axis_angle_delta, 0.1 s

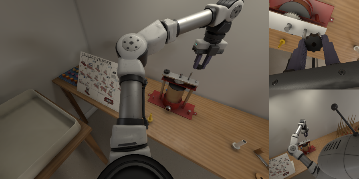R 713 -306 321, 0 0 -100, 0 -100 0, 29. Base. Camera 251 1 615, 71 1 -70, 1 -100 0

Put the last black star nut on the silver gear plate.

position: -2.6 -0.7 -1.9; rotation: -0.17 0.97 -0.20 0.5; gripper: 0.0
base: 0.0 0.0 0.0
